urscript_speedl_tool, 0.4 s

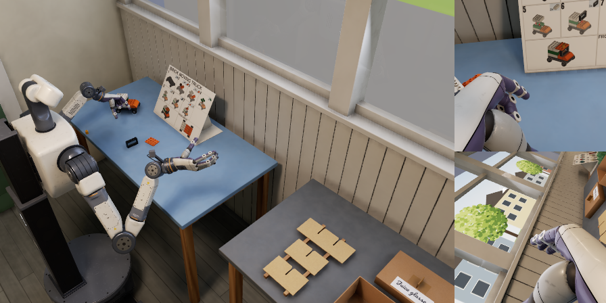R -107 1043 1262, 70 -36 62, 66 -1 -75, 96, tips 15 -12 123, 21 106 124, 4 106 125, -13 107 122, -28 104 102. L -600 1301 1884, 43 86 -28, -55 0 -84, 59, tips 15 4 125, 16 -97 126, 6 -43 74, -10 -41 65, -21 -39 60. Base. Camera 1410, -1 65 76, 100 2 0

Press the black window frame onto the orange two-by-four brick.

speedl(in_tool([0.000, 0.000, 0.000, 0.00, 0.00, 0.00]), a=5) # right
rq_move(0) # right
set_thumb([0.000, 0.000, 0.000]) # right
set_index([0.000, 0.000, 0.000]) # right
set_middle([0.000, 0.000, 0.000]) # right
set_ring([0.000, 0.000, 0.000]) # right
set_little([0.000, 0.000, 0.000]) # right
speedl(in_tool([0.135, 0.127, 0.130, -0.23, -0.10, 0.43]), a=5) # left
rq_move(97) # left
set_thumb([0.000, 0.000, 0.000]) # left
set_index([0.000, 0.000, 0.000]) # left
set_middle([0.000, 0.000, 0.000]) # left
set_ring([0.000, 0.000, 0.000]) # left
set_little([0.000, 0.000, 0.000]) # left
set_base([0.000, 0.000, 0.000])
